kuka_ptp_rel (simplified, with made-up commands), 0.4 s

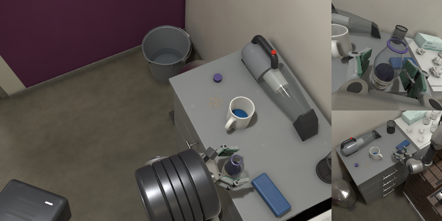R joints -88 35 140 -79 64 -5, 506 295 97, 88 -17 -45, -19 -98 -1, 83. Camera 226 86 1097, 15 42 -90, 91 -40 -4

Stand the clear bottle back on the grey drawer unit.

PTP_REL {A1 -5.40, A2 -2.55, A3 -0.79, A4 6.84, A5 1.40, A6 -3.48}
GRIP(86.9)
